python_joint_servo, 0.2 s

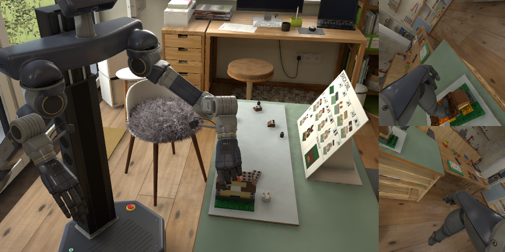R joints 99 47 -62 135 60 -100 11, 334 -329 895, 0 0 -100, 100 1 0, 96, tips 15 -12 123, 21 106 124, 4 106 125, -13 107 122, -28 104 102. L joints 19 61 -51 77 53 -77 -24, 598 51 868, 16 11 -98, -52 86 1, 33, tips 14 -13 109, 15 -80 110, 6 -43 74, -10 -41 64, -22 -40 58. Torso joints 472. Base. Camera 1083 -692 1601, -56 65 -51, 76 65 0
right.servo_j([1.726, 0.817, -1.086, 2.352, 1.043, -1.748, 0.185])
right.gripper.move(0.096)
right.move_thumb(0.015, -0.012, 0.123)
right.move_index(0.021, 0.106, 0.124)
right.move_middle(0.004, 0.106, 0.125)
right.move_ring(-0.013, 0.107, 0.122)
right.move_little(-0.028, 0.104, 0.102)
left.servo_j([0.338, 1.062, -0.895, 1.349, 0.923, -1.349, -0.424])
left.gripper.move(0.033)
left.move_thumb(0.014, -0.013, 0.109)
left.move_index(0.015, -0.080, 0.110)
left.move_middle(0.006, -0.043, 0.074)
left.move_ring(-0.010, -0.041, 0.064)
left.move_little(-0.022, -0.040, 0.058)
torso.move(0.472)
base.move(0.000, 0.000, 0.000)

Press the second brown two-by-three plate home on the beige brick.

right.servo_j([1.720, 0.817, -1.091, 2.347, 1.036, -1.745, 0.186])
left.servo_j([0.346, 1.040, -0.912, 1.334, 0.919, -1.319, -0.441])
left.gripper.move(0.034)
left.move_thumb(0.015, -0.013, 0.110)
left.move_middle(0.006, -0.044, 0.074)
left.move_ring(-0.010, -0.041, 0.065)
left.move_little(-0.021, -0.040, 0.059)
